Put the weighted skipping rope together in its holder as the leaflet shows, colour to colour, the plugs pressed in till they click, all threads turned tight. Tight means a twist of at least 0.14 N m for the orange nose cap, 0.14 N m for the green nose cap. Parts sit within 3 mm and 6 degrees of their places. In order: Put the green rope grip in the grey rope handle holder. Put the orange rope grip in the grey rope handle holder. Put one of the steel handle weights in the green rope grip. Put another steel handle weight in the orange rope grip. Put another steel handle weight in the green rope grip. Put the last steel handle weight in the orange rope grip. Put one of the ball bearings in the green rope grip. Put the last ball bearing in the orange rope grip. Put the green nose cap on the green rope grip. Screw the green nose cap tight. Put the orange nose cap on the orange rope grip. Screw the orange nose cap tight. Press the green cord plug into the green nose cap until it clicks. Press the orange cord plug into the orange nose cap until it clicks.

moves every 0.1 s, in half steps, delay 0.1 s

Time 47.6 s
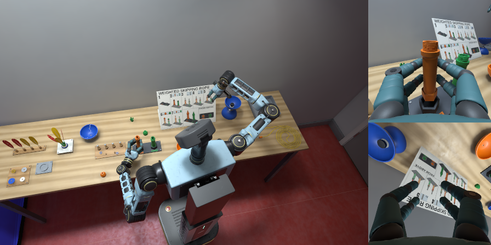C558 R564809494481597519431500428042t519471631i519529631m481529631r481471631e630772434 L440861435530501595595500470020t519519630i519483630m481482631r481518631e452837315

L499502497
L498506495497502501500
L496510494
L496512494
L497514497498502499500
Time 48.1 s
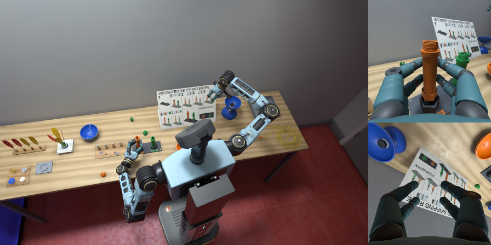C558 R564809494481596519431500428042t519471631i519529631m481529631r481471631e630772434 L440862434531502595595500469020t519519630i519483630m481482631r481518631e452837315

L499514497
L501516498
L501516498
L501516498
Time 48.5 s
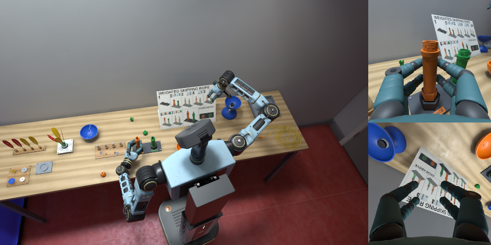C558 R564809494481597519431500428042t519471631i519529631m481529631r481471631e630772434 L440864434532502595595500468020t519519630i519483630m481482631r481518631e452837316

L501516498
L501516498
L499516497
L499516497
